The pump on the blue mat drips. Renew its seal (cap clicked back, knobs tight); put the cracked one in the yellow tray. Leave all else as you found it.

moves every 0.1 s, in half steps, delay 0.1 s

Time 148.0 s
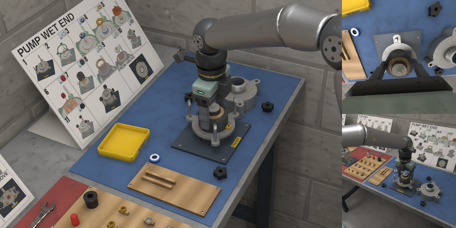C539 R507695487500600500550500587072e561606421

R500500500500500500490
R500502500500500500490
hold
hold
hold
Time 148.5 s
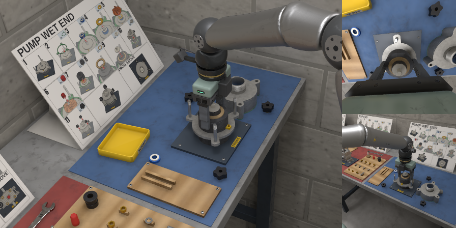C539 R507695487500600500549500587073e562606421

hold
R500484500
R500468500
R500460500
R500460500
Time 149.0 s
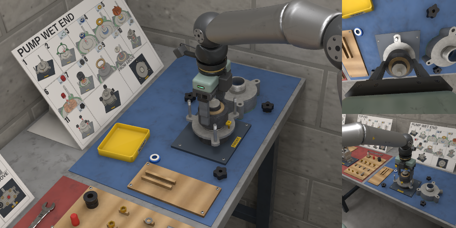C539 R507691487500600500549501587073e562605420

R500458500
R497460501
R487460509
R475464519
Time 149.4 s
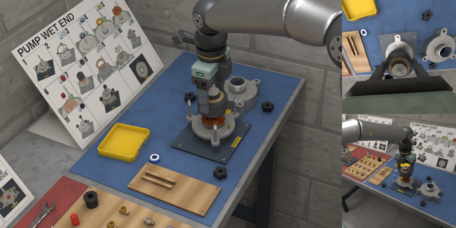C539 R507682487499600500549501587073e563604418

R452478534
R429492547
R419502553
R422504552
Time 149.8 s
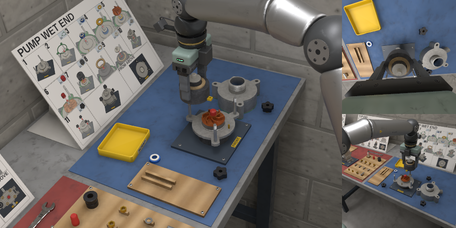C539 R494678495500600499549501587073e556610426

R431512548
R444526539
R460554527
R474582516
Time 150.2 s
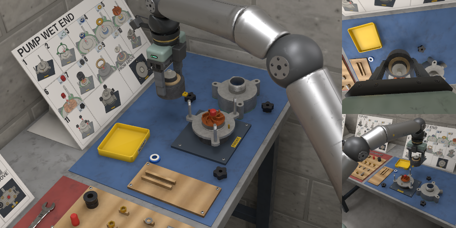C539 R480682505500600499549501587073e543625438

R487592509
R496586504
R500566500
R501546498
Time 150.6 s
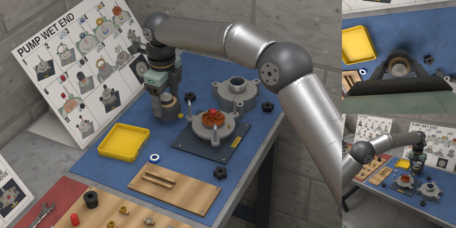C539 R478702507500600499549501587073e540630442

R501526498
R500510500
R500500500
R500500500
hold
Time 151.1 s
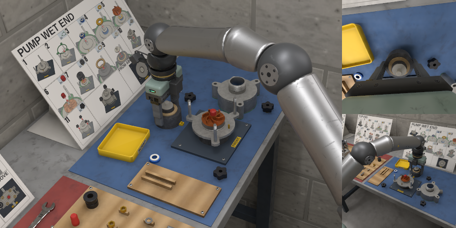C539 R478707506500600500549501587073e539631442

hold
R500502500500500500513
hold
hold
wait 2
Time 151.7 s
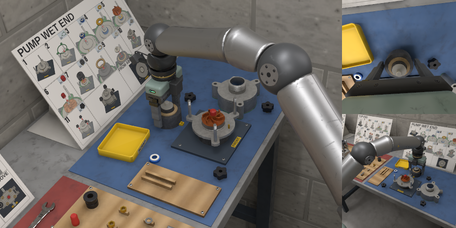C539 R478707506500600500549501587086e539631442

hold
R500474500
R500448500
R500434500
R503436499500500500460e506490496
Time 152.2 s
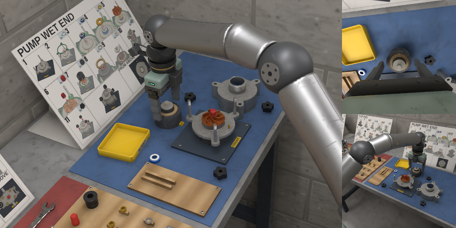C539 R478700506499600500549501587086e540630442

R520438488500500500460
R539446475500500500463
R558462460
R574478450
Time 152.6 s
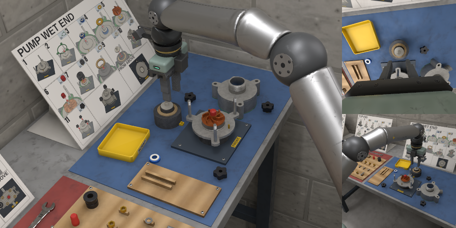C539 R484687502499600500549500587031e544624438

R582488445
R579494446
R569502452
R558504460
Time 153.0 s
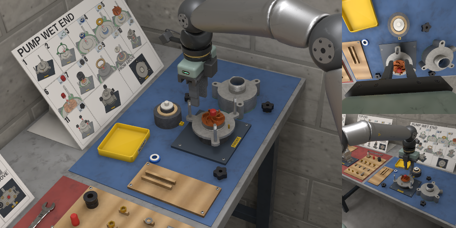C539 R501685491499600500549500587031e558609425

R534504477
hold
hold
hold
